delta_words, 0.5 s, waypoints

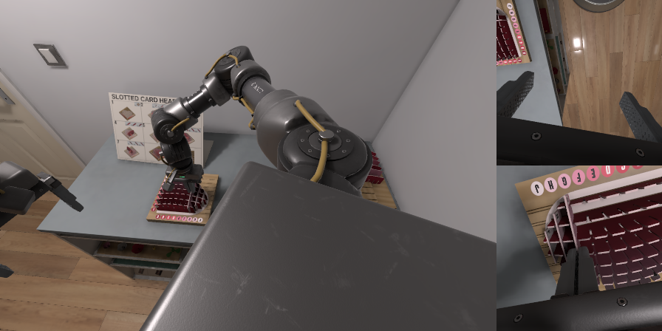R -210 634 436, 0 100 1, -100 0 9, 1. L -344 335 140, 0 100 0, -41 0 -91, 110. Base. Head -66 49. Camera 729, 0 75 66, 100 0 0

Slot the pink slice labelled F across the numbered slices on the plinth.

R near 1 tipaway 0 open 7 L right 0 B500500500
